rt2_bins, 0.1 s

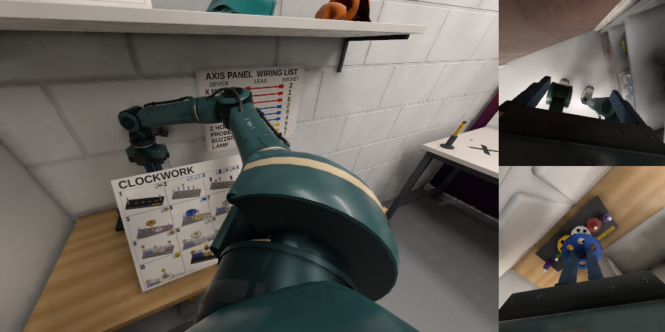R 511 -444 934, -1 0 -100, -98 -22 1, 17. L 292 112 665, 10 -6 -99, 13 -99 7, 110. Base. Head -72 34. Camera 57 -84 1312, 25 -79 -57, -95 -31 0

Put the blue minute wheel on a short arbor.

0 142 140 126 128 128 127 255 128 128 128 128 128 128 0 128 128 128 128 128
